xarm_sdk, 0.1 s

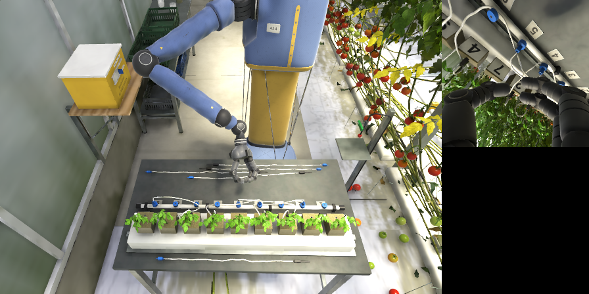R 799 -121 951, 79 21 -57, -52 72 -46, 17, tips 0 -20 158, 15 19 160, -15 19 160. Base. Camera 1507 -84 2056, -63 -13 -77, -15 99 -4
arm.set_servo_cartesian([799.3, -120.6, 950.9, -141.4, 42.6, -115.6])
arm.set_gripper_position(94)
arm.move_thumb(0.0, -20.5, 158.4)
arm.move_index(15.2, 19.0, 159.9)
arm.move_middle(-15.2, 18.8, 159.7)
base.move(0.0, 0.0, 0.0)

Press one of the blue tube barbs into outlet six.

arm.set_servo_cartesian([787.1, -157.1, 945.2, -145.4, 34.2, -114.1])
arm.set_gripper_position(96)
arm.move_thumb(0.0, -20.7, 158.5)
arm.move_index(15.2, 19.4, 159.5)
arm.move_middle(-15.2, 19.0, 159.9)
base.move(0.1, 0.0, 0.0)
